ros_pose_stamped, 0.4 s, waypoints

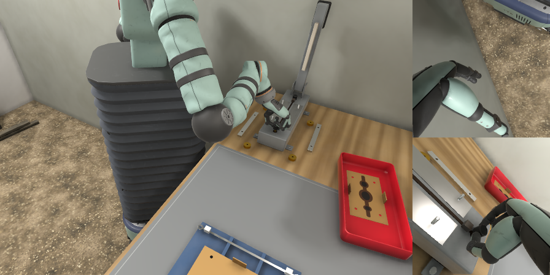R 361 -254 823, 0 0 -100, 78 -63 0, 5, tips 17 27 90, 15 51 92, 5 38 52. L -103 383 500, -68 30 -67, -70 0 71, 81, tips 13 10 103, 18 -89 104, 3 -89 105. Base. Camera -2 -906 1366, 15 75 -64, 98 -17 3
right_pose: {position: {x: 0.3608, y: -0.2540, z: 0.8230}, orientation: {x: -0.903, y: -0.431, z: 0.001, w: 0.000}}
right_gripper: {position: 0.0047}
right_thumb: {thumb_x: 0.0175, thumb_y: 0.0270, thumb_z: 0.0899}
right_index: {index_x: 0.0149, index_y: 0.0509, index_z: 0.0922}
right_middle: {middle_x: 0.0052, middle_y: 0.0378, middle_z: 0.0522}
left_pose: {position: {x: -0.1028, y: 0.3830, z: 0.5000}, orientation: {x: 0.604, y: -0.684, z: -0.370, w: 0.171}}
left_gripper: {position: 0.0806}
left_thumb: {thumb_x: 0.0127, thumb_y: 0.0103, thumb_z: 0.1033}
left_index: {index_x: 0.0178, index_y: -0.0890, index_z: 0.1043}
left_middle: {middle_x: 0.0034, middle_y: -0.0895, middle_z: 0.1053}
base: {forward: 0.0000, left: 0.0000, turn_left: 0.000}

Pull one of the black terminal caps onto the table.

right_pose: {position: {x: 0.3608, y: -0.2540, z: 0.8270}, orientation: {x: -0.903, y: -0.431, z: 0.002, w: 0.000}}
right_gripper: {position: 0.0000}
right_thumb: {thumb_x: 0.0148, thumb_y: 0.0380, thumb_z: 0.0835}
right_index: {index_x: 0.0179, index_y: 0.0369, index_z: 0.0822}
right_middle: {middle_x: 0.0052, middle_y: 0.0379, middle_z: 0.0515}
left_pose: {position: {x: -0.1028, y: 0.3832, z: 0.4999}, orientation: {x: 0.604, y: -0.684, z: -0.371, w: 0.171}}
base: {forward: 0.0003, left: 0.0003, turn_left: 0.001}
